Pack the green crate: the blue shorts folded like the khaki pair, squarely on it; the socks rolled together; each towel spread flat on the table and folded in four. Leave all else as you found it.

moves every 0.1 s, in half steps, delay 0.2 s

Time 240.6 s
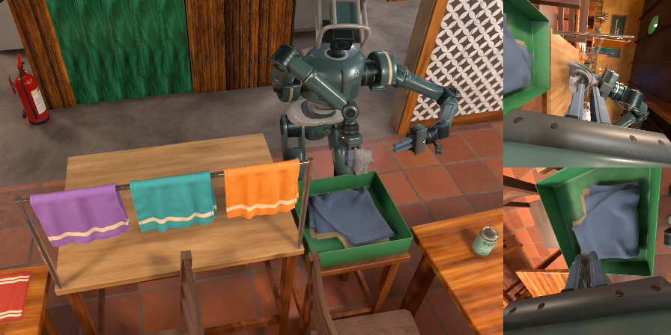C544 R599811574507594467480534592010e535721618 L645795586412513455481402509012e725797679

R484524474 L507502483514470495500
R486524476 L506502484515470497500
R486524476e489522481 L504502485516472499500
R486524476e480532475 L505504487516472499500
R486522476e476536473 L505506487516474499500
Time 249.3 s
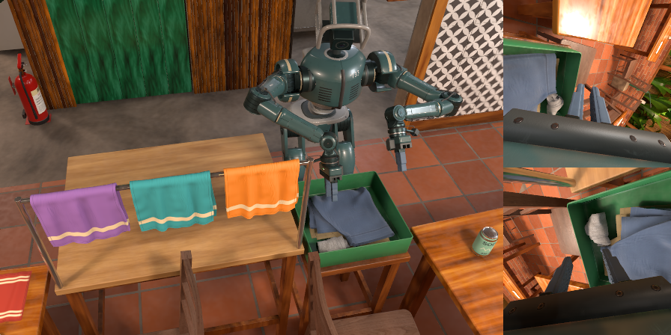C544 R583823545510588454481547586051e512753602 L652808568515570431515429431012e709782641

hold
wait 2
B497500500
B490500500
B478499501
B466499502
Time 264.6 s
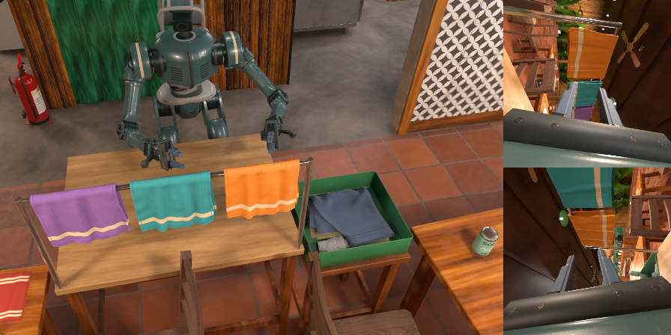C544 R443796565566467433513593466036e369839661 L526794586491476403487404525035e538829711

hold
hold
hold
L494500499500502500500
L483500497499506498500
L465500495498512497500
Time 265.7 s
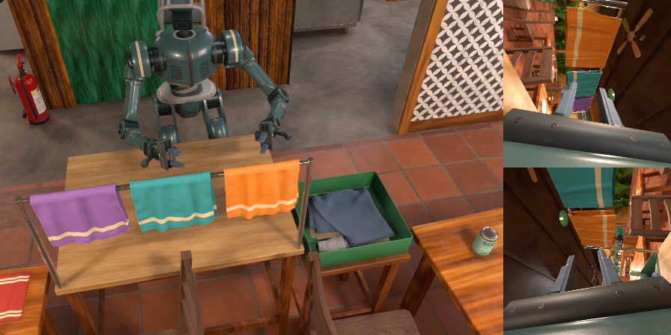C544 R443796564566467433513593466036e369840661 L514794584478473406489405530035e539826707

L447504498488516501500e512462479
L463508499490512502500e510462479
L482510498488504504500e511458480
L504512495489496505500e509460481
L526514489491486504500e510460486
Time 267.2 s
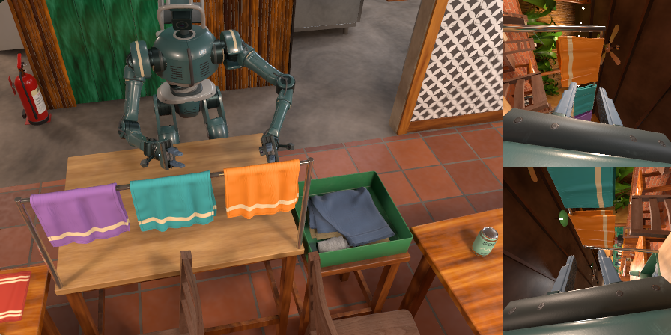C544 R443796564566467433513593466036e369840660 L529802581500455411472414543035e545800698

L504500499500498500500
hold
hold
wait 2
L497500500
hold
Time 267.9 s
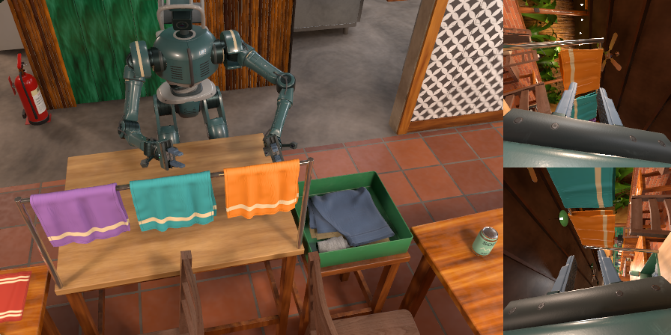C544 R443796564566467433513593466036e369840660 L532803581504455411469415542035e545799698

L497500500
hold
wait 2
R503500500
R512500499499502498500
R527500501e510494493
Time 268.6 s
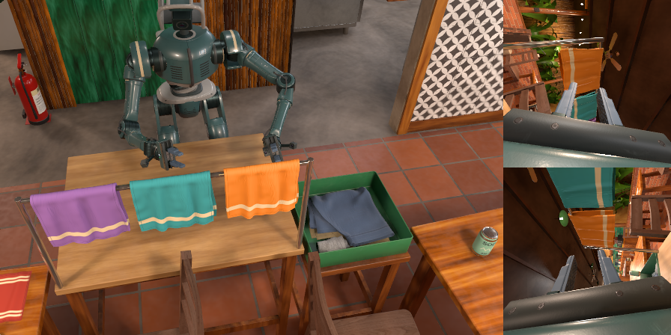C544 R444796564566467433513593466036e369840660 L532803581504455411469415542035e545799697

R547500501498504501500
R566502503498506501500
R579506506497508502500
R592508509496508505500
R594512512495512511500e533464467
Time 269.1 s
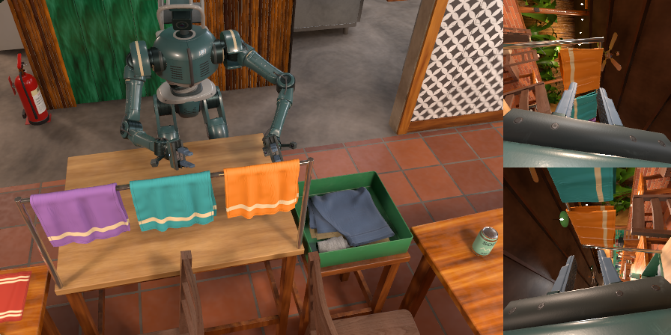C544 R457796565564465431511593464036e375837657 L532803581504455411469415542035e545799697

R594516515493516515500e535460466
R587522517491518516500e540460470
R579522518488520518500e543458475
R566520517486524522500e542456476
R550516516484524523500e538456478
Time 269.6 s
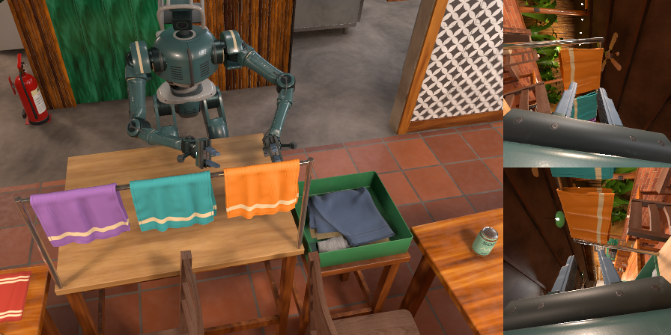C544 R480801570557467425494590457036e385827650 L532803581504455411469415542035e545799697

R536514514482524523500e536460482
R524508510480524521500e532462487
R516504509484522519500e529468489
R506498505484520516500e520472491
R502498503486516512500e520480493
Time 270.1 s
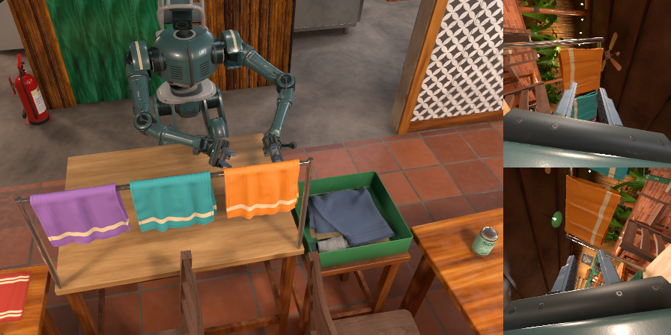C544 R489804573547465419467578447036e394817646 L532803581504455411469415542035e545799697

R500498500490510507500
hold
R500498500
hold
hold
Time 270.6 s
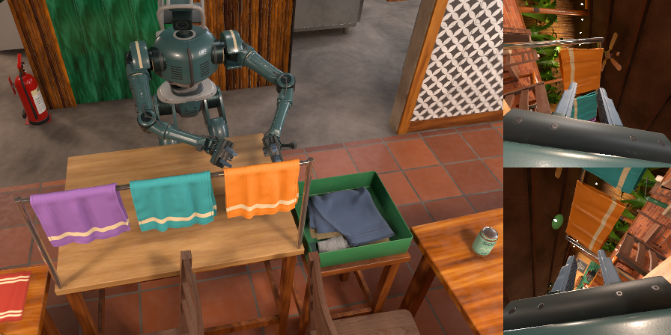C544 R489803573542461418459572445036e397814645 L532803581504455411469415542035e545799697

hold
B505498500
B517494502
B532490504
B541487505
B540487504
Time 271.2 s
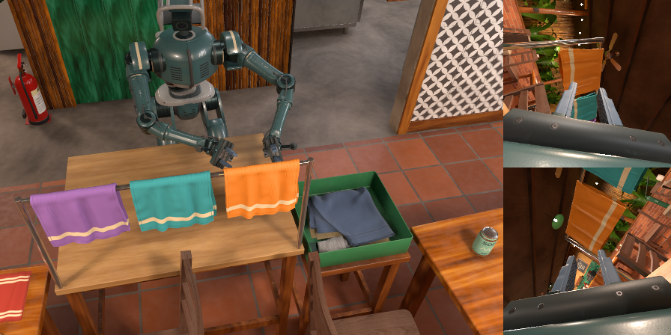C544 R490803567543461418459572444036e397815638 L532802575504454411469415542035e545799691

B529491503
B513496501
B502499500
B499500500
B501500500
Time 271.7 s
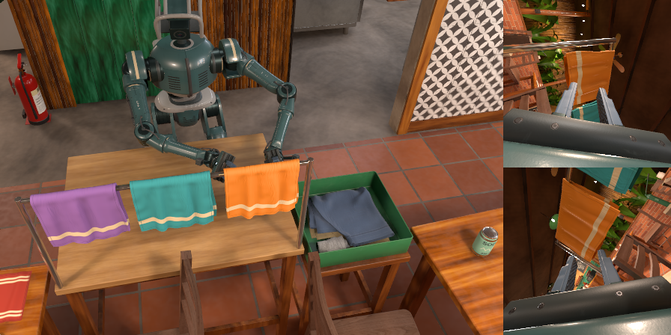C544 R491803554544461419459572444036e398814625 L534803562505455411469415542035e545799679

B503499500
B504499501
B505498501
B506498501
B507498501
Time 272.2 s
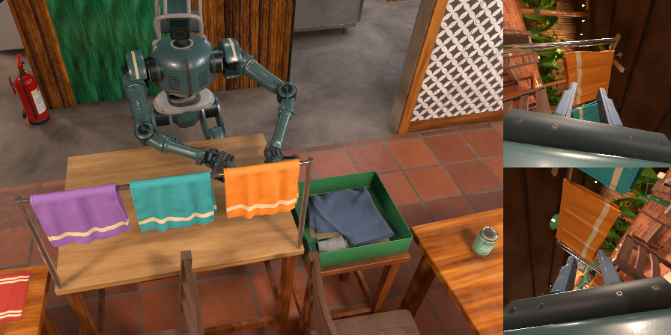C544 R491803553544461419460572444036e398815624 L534803561505455411469415542035e545799678

B508498501
B508497501
B509497501
B509497501
B510497501
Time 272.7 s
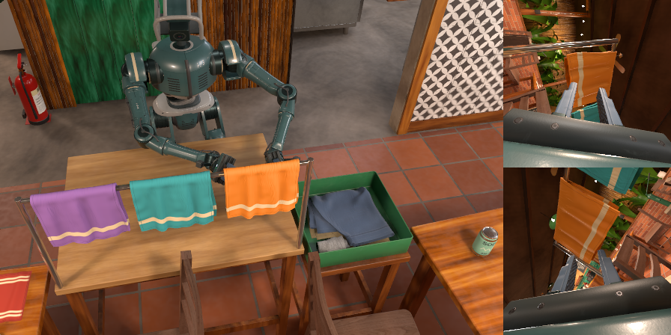C544 R492803549544461419460572444036e398815619 L534803558506455411468415542035e545799674

B510497501
B510497501
B510497501
B511496501
B511496501
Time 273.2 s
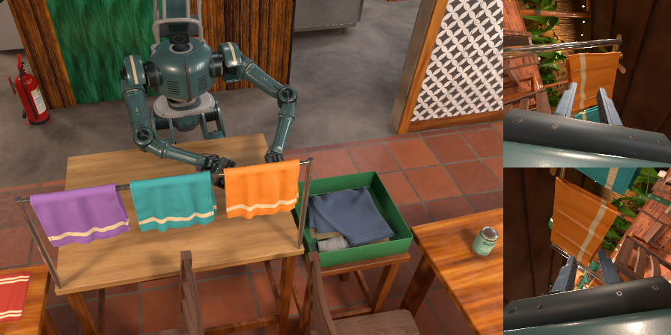C544 R493803544544461419460572444036e398815614 L535803553506455411468415541035e546799669

B511496501
B510497501
B510497501
B510497501
B510497502
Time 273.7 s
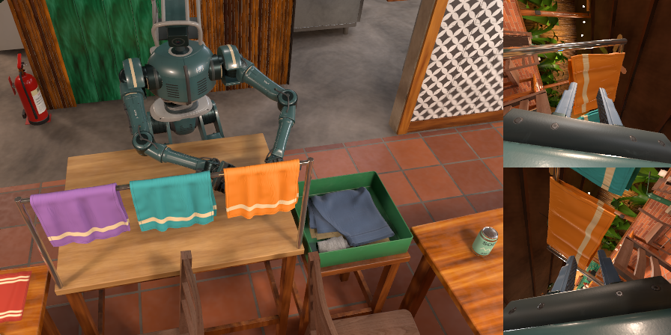C544 R493803538545461419460572444036e399815608 L535803547506455411468415541035e546799664

B510497502
B509497501
B508497500
B508497501
B507498501
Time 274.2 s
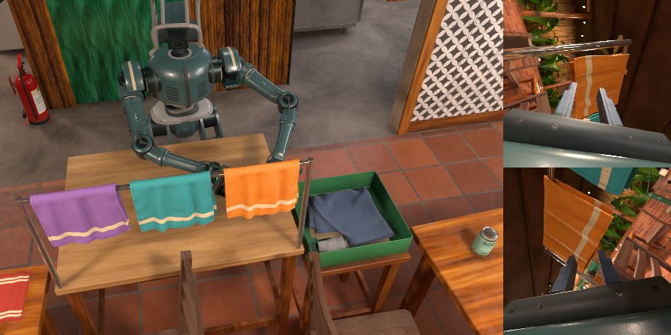C544 R494803533545461419460572443036e399815603 L536803542507455411468415541035e546799659

B506498501
B505498500
B505498501
B504499500
B503500500
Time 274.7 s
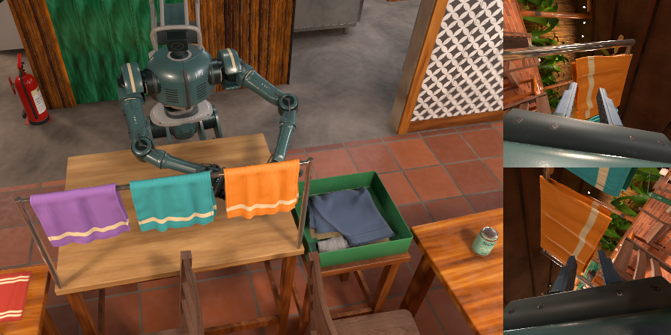C544 R494803530545461420461572443036e399815599 L536803539507455411468415541035e546799656

B502500500
hold
hold
hold
hold
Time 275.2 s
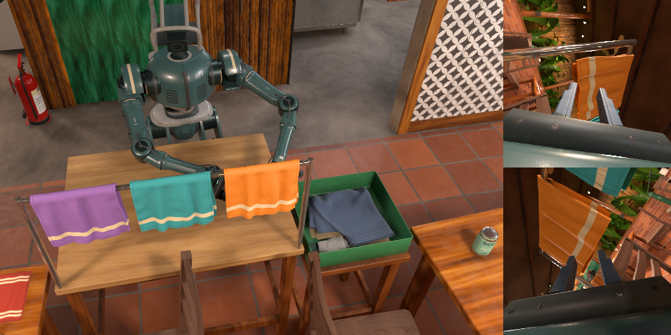C544 R494803529545461420461572443036e399815598 L537803538507455411468415541035e546799655

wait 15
B501499500
hold
hold
hold
hold
hold
hold
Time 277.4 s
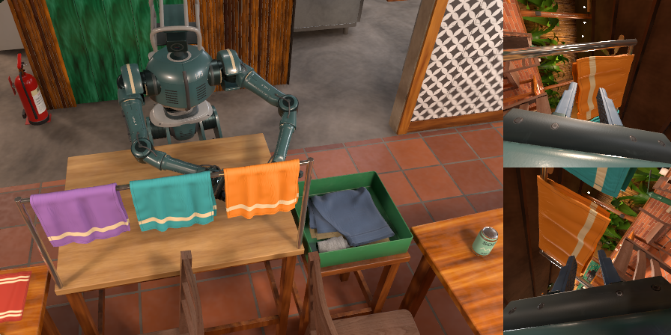C544 R494803529545461420461572443036e399815598 L536803538507455411468415541035e546799655

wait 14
R500498500e499504498 L500498500e501504502
Re498510497 Le505508504
Re495516493 Le508512504
Re495520493 Le508516504
Re495522493 Le509520506
Re495524493 L502498499e509520506
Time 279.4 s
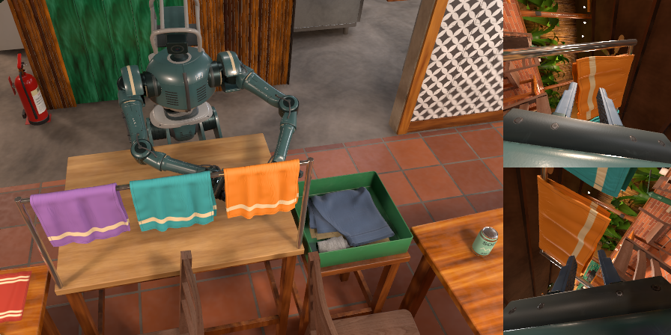C544 R494803529545461420461572443036e399818597 L536802538507455411468415541035e547802656

Re497524492 Le508522504
Re497522492 Le506522505
Re498520494 L500500500e505520504
R500500500e498518494 Le505516504
R500502500e498512497
